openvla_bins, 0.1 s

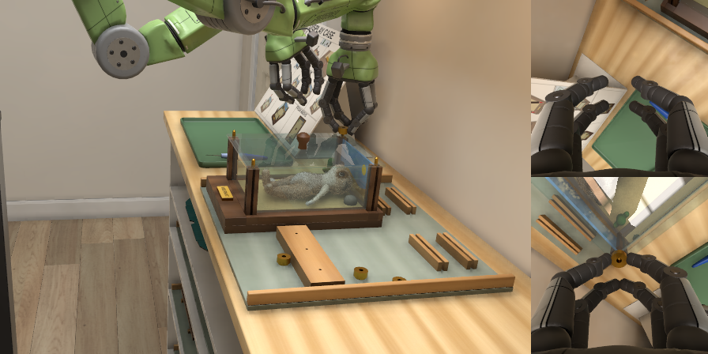R 158 -102 1240, -5 92 39, -90 -21 39, 14, tips 19 -15 146, 18 15 146, -18 6 143, -18 -6 143. L 79 -177 1347, 34 82 46, -67 55 -50, 28, tips 19 22 147, 18 -22 146, -18 -22 147, -18 22 147. Base. Camera 455, 7 -94 -34

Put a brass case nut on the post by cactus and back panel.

128 128 128 128 128 128 0 128 125 129 128 133 130 128 129 129 128 126 129 128 128 128 128 128 128 56 128 128 128 128 128 128 128 128 128 128 128 128 128 128 128
